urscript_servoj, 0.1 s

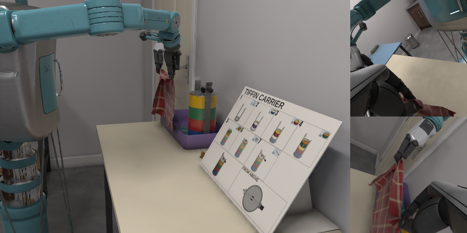R joints 106 16 -97 73 106 -52 -12, 570 18 1050, 0 0 -100, 42 91 0, 0, tips 16 41 123, 16 54 125, 7 45 63. L joints 108 38 -101 66 136 -82 -81, 536 207 1052, 0 0 -100, 25 97 1, 0, tips 16 -40 123, 18 -55 124, 7 -45 63. Torso joints 309. Base. Camera 436 -1185 1232, 12 96 -27, 99 -12 2
servoj([1.8457, 0.2823, -1.6909, 1.2667, 1.8572, -0.9035, -0.2059]) # right
rq_move(255) # right
set_thumb([0.016, 0.041, 0.123]) # right
set_index([0.016, 0.054, 0.125]) # right
set_middle([0.007, 0.045, 0.063]) # right
servoj([1.8777, 0.6673, -1.7693, 1.1581, 2.3662, -1.4233, -1.4056]) # left
rq_move(255) # left
set_thumb([0.016, -0.040, 0.123]) # left
set_index([0.018, -0.055, 0.124]) # left
set_middle([0.007, -0.045, 0.063]) # left
set_torso([0.309])
set_base([0.000, 0.000, 0.0000])

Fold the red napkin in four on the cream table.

servoj([1.8370, 0.2848, -1.6950, 1.2734, 1.8488, -0.8937, -0.2026]) # right
set_thumb([0.018, 0.058, 0.116]) # right
set_index([0.019, 0.039, 0.118]) # right
set_middle([0.007, 0.044, 0.063]) # right
servoj([1.8685, 0.6708, -1.7693, 1.1655, 2.3616, -1.4138, -1.4077]) # left
set_thumb([0.017, -0.055, 0.117]) # left
set_index([0.019, -0.040, 0.118]) # left
set_base([0.000, 0.000, 0.0001])
